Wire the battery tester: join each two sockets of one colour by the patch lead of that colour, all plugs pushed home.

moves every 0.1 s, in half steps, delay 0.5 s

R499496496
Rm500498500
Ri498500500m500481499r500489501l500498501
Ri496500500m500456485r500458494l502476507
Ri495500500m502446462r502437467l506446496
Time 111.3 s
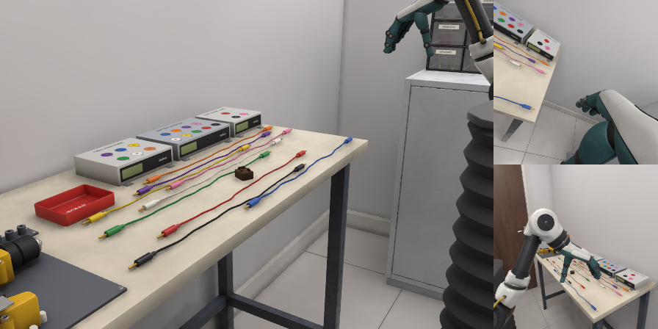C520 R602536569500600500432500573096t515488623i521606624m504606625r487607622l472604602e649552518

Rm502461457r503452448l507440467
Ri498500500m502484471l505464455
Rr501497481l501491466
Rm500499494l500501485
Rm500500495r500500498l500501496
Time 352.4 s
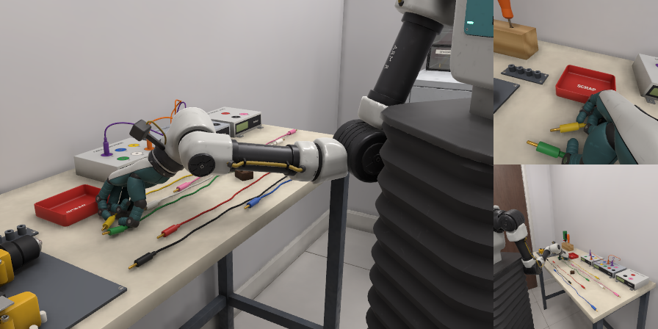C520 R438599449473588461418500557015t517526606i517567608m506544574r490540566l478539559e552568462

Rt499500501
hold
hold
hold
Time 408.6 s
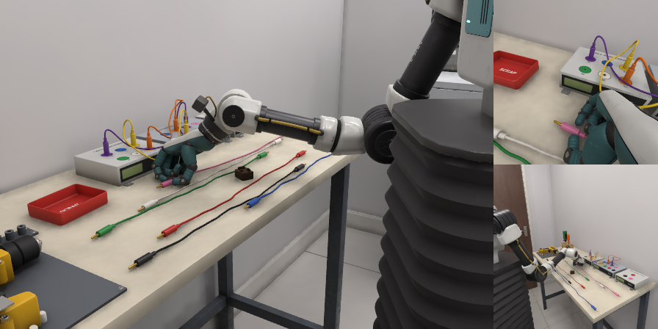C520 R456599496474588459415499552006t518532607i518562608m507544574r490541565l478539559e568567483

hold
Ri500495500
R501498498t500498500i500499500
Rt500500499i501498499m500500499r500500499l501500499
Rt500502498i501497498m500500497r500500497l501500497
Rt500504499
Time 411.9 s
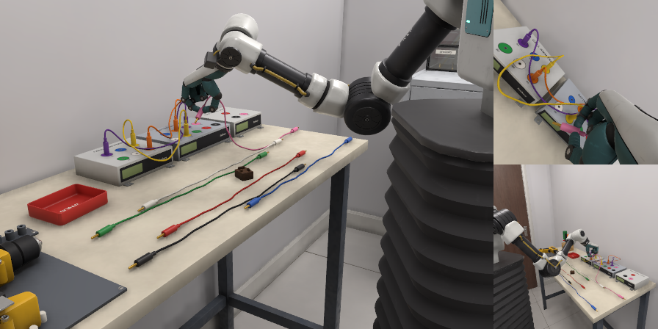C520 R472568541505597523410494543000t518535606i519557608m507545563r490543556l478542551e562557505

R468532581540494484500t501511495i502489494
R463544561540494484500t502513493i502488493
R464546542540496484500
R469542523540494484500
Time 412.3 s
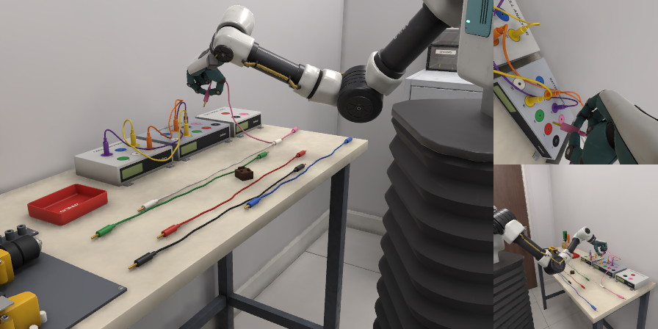C520 R474561562515587547408495539000t518535606i518557608m507545563r490543556l478542551e560551511

R477534510537494485500
R487520501525494490500
R495508497t501512494r500500499
R501498498t501508496i502492496m500500499
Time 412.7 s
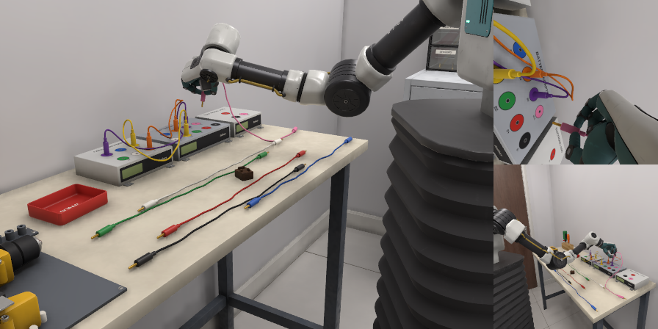C520 R469566580523569568406497535000t518536606i519556608m507545563r490543556l478542551e552548509

Rt501506497i501494497
hold
hold
hold
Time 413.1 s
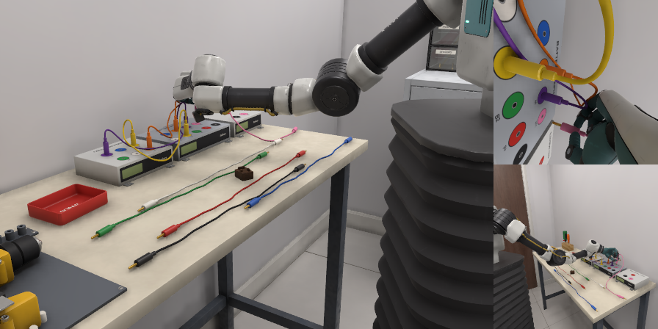C520 R464572584527549583405500532000t518536606i519556608m507545563r490543556l478542551e546547504

hold
hold
hold
hold
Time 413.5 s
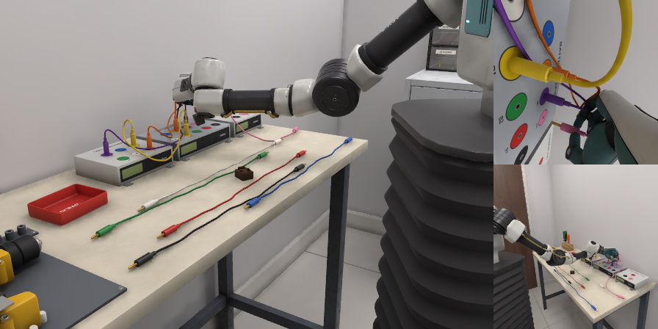C520 R464573584527548583405499531000t518535606i519556608m507545562r490543556l478542551e546547504

hold
hold
hold
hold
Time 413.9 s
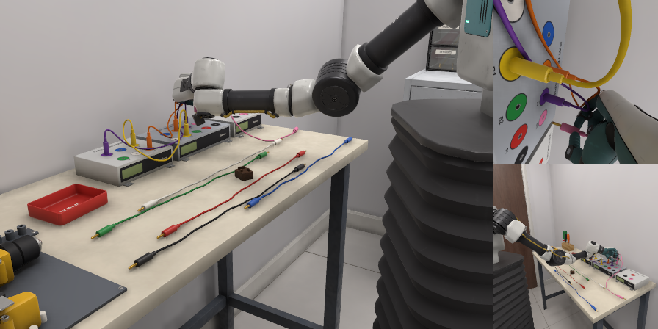C520 R464573584527548583405499531000t518535606i519556608m507545562r490543556l478542551e546547504

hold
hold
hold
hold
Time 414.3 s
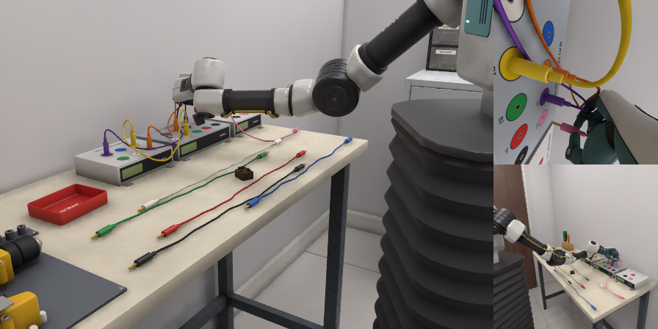C520 R464573584527548583405499531000t518535606i519556608m507545562r490543556l478542551e546547504

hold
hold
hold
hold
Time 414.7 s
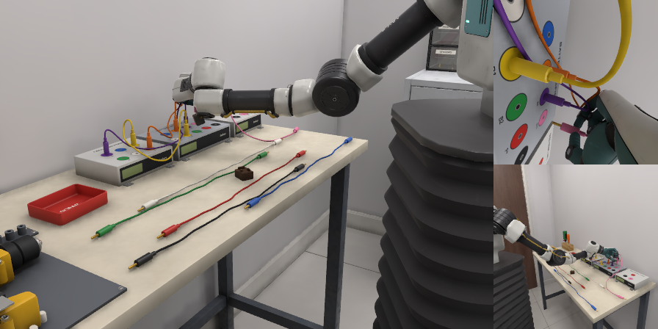C520 R464573584527548583405499531000t518535606i519556608m507545562r490543556l478542551e546547504

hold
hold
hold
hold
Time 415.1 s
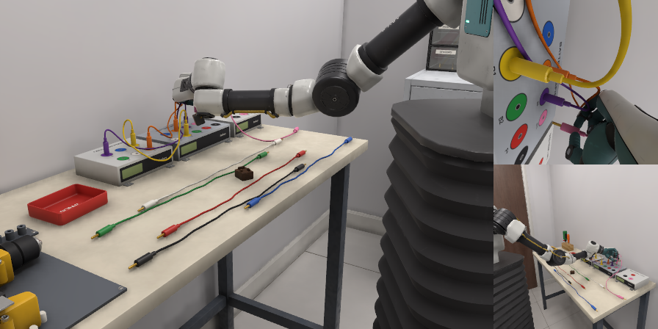C520 R464573584527548583405499531000t518535606i519556608m507545562r490543556l478542551e546547504

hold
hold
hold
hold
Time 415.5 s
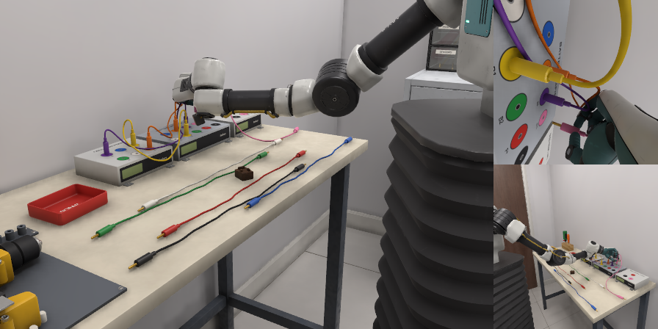C520 R464573584527548583405499531000t518535606i519556608m507545562r490543556l478542551e546547504

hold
R503502497504502501500
R501510496508502502500t501507497i502493497m500500501
R499516496510500503500
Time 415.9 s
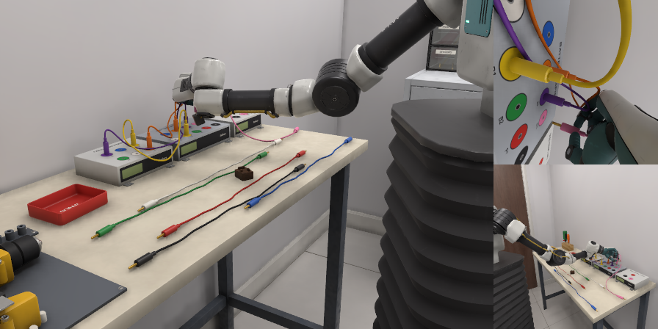C520 R464573584527548583405499531000t518535606i519556608m507545562r490543556l478542551e546547504

R499516496508500500500i501493496
R501512496506500500500
R501508496t501509496i501491495
R501506496t501511494i502490494
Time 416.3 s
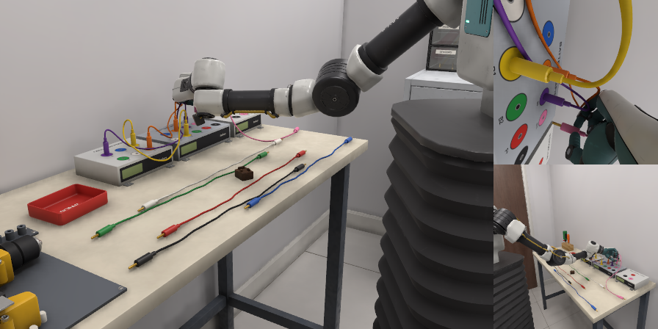C520 R464573584527548584405499531000t518535606i519556608m507545562r490543556l478542551e546547504

R501508496t501512493i502489493
Rt502514493i502487492
Rt503515492i502486491
Rt503516491i503485490
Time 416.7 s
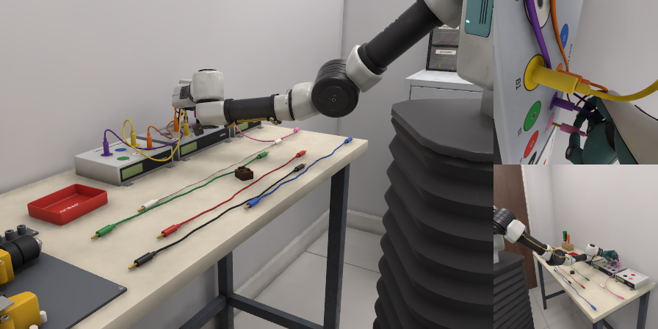C520 R464576584527544586405497532000t517535606i519556608m507545563r490543556l478542551e545547503

hold
R505504497
hold
hold
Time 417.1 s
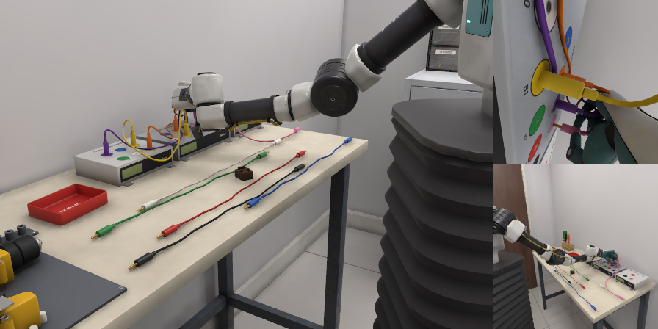C520 R463577584527543586405496532000t516536606i519556608m507545563r490543556l478542551e545547502

hold
hold
hold
hold
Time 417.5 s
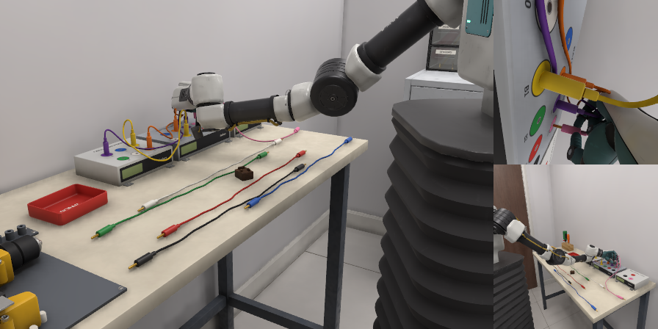C520 R463577584527544586405496532000t516536606i518556608m507545563r490543556l478542551e545547502

hold
hold
hold
hold
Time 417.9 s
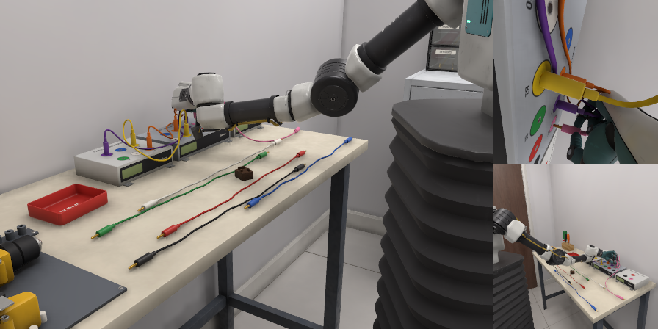C520 R463577584527544586405496532000t516536606i518556608m507545563r490543556l478542551e545547502

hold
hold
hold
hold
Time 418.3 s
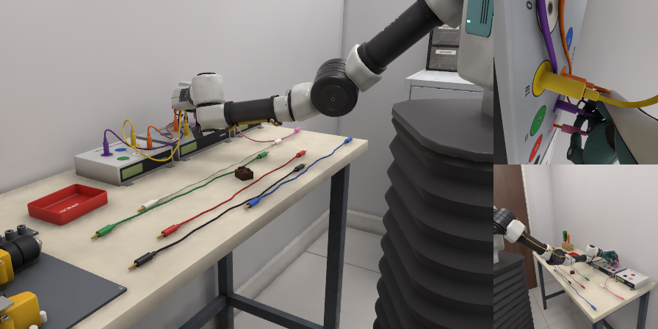C520 R463577584527543586405496532000t516536606i518556608m507545563r490543556l478542551e545547502

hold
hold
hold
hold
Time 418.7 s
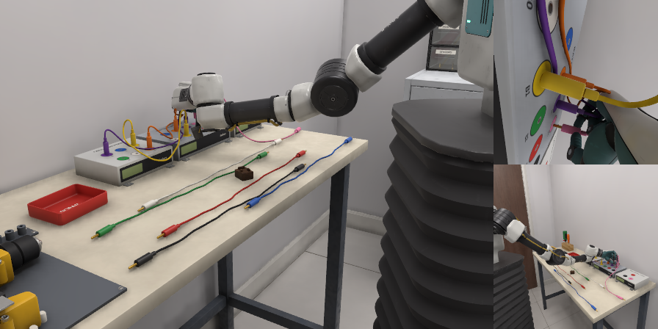C520 R463577584527543586405496532000t516536606i518556608m507545563r490543556l478542551e545547502

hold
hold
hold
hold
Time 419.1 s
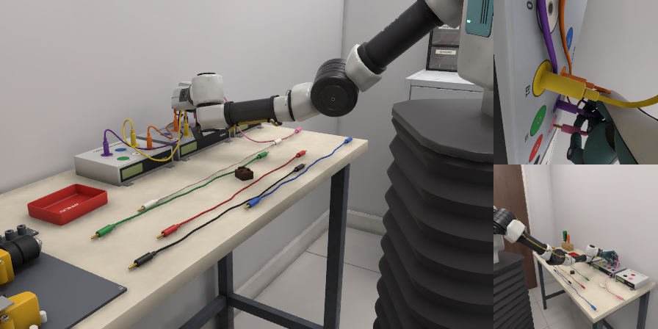C520 R463577584527543586405496532000t516536606i518556608m507545563r490543556l478542551e545547502

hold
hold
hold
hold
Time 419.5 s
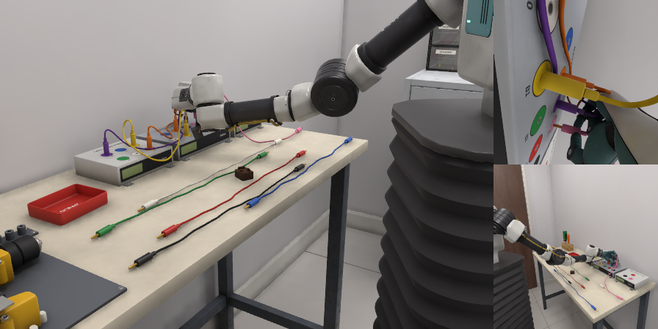C520 R463577584527543586405496532000t516536606i518556608m507545563r490543556l478542551e545547502

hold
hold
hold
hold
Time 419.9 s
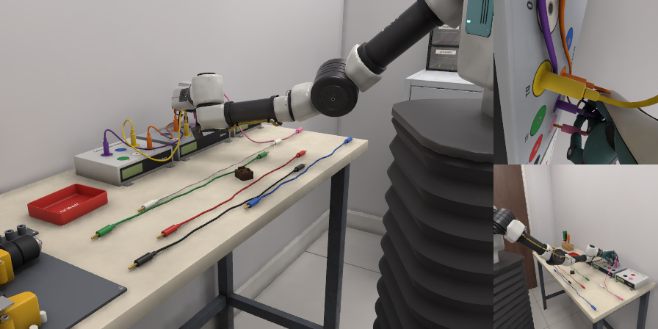C520 R463577584527543586405496532000t516536606i518556608m507545563r490543556l478542551e545547502

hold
R505500497
R505496497
R504492499t503515492i503486491
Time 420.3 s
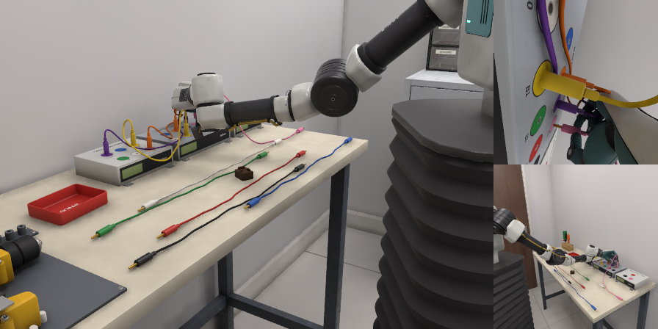C520 R463578584527543586405496532000t516536606i518556608m507545563r490543556l478542551e545547502

R502490499
hold
Rt502511495i502489494m500500499
Rt502507497i501493496
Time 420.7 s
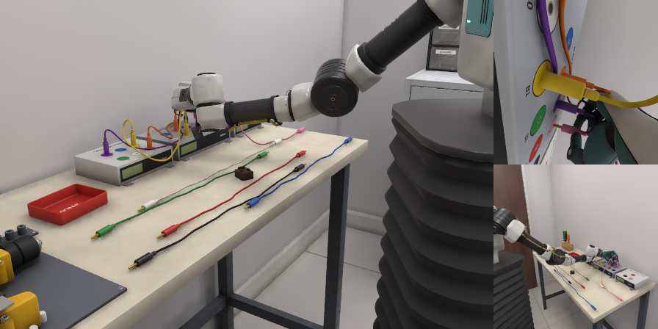C520 R463577584527543586405496532000t516536606i518556608m507545563r490543556l478542551e545547502

hold
hold
hold
hold
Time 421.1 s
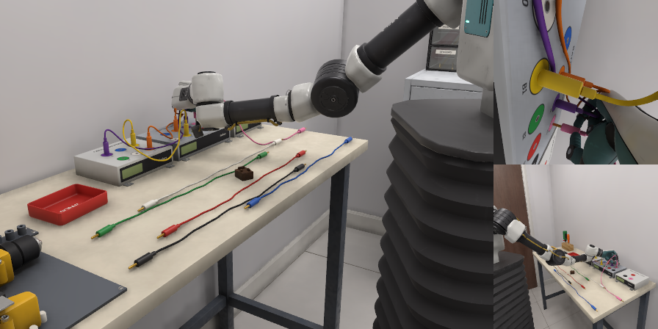C520 R463577584527543586405497532000t517536606i519556608m507545563r490543556l478542551e545547502

R505494497
hold
hold
R502494499
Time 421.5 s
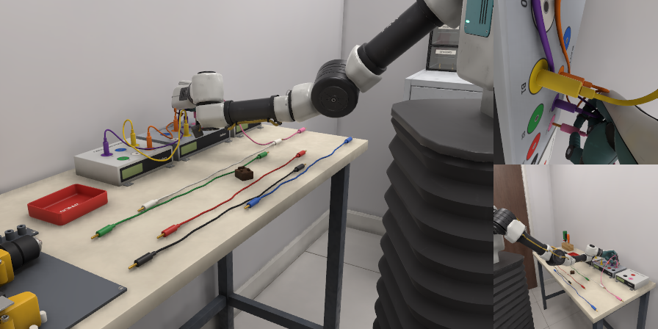C520 R464577584527543586405497532000t517536606i518556608m507545562r490543556l478542551e545547502

hold
hold
hold
R502494499493498502500
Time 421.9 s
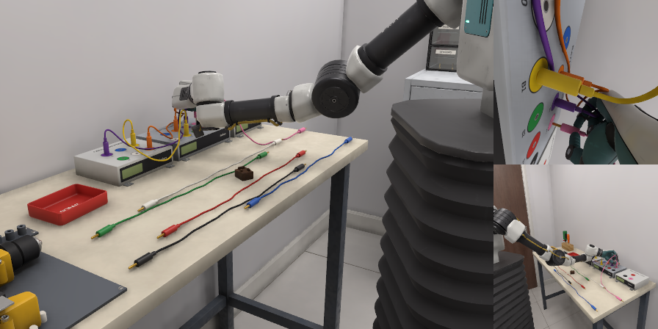C520 R464577584527543586405497532000t517536606i518556608m507545562r490543556l478542551e546548502

R501494498487498503500
R501498498489498503500
R501504496
R501506496
R501506496
hold
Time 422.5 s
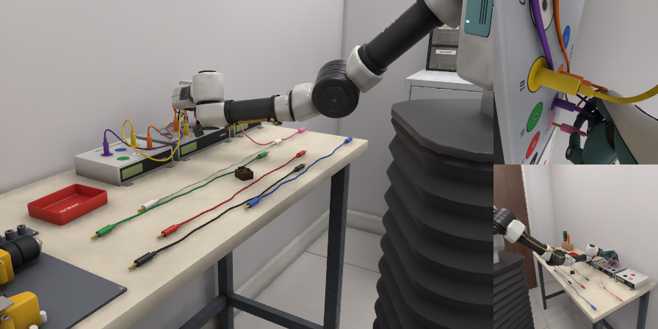C520 R464577584527545585405497531000t517536606i518556608m507545562r490543556l478542551e546548503

R502500499
Rt502509495i502491495m500500501
Rt502511494i502490494
Rt502513493i502488493
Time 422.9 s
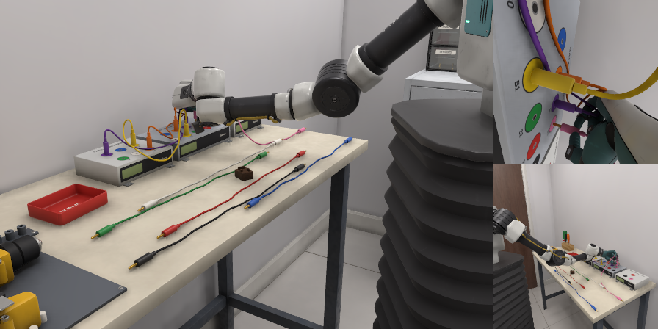C520 R464578584525549583405497531000t517536606i518556608m507545562r490543556l478542551e546548503

Rt502514493i503487492
Rt503521487i503480486r500500501
R503500497t505527481i503475479
R503498497t506525483i506476481r499500500
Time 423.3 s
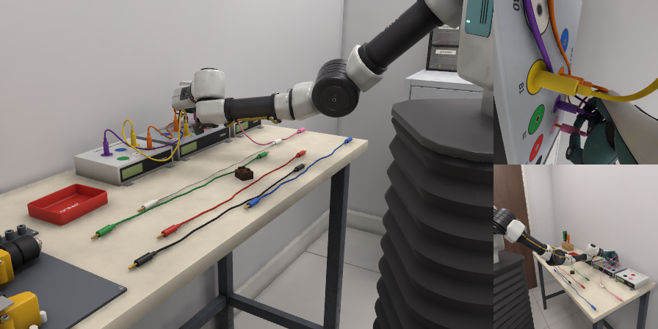C520 R463578584525549583405497531000t517536606i519556608m507545562r490543556l478542551e546547503

R503502497t506527480i507474478r500500499
R502504499
R502508499
R503508497
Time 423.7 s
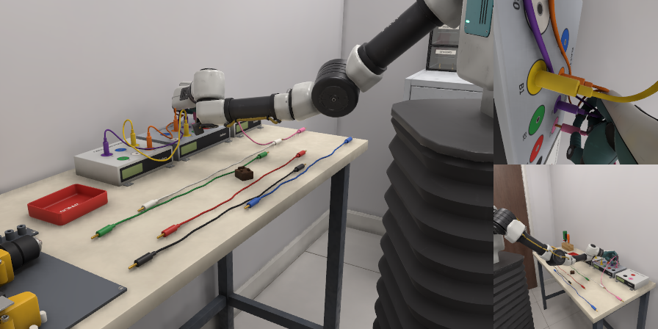C520 R463579584525549583405497531000t516536606i519556609m507545563r490543556l478542551e546547503

R503510497
hold
R503506497
hold
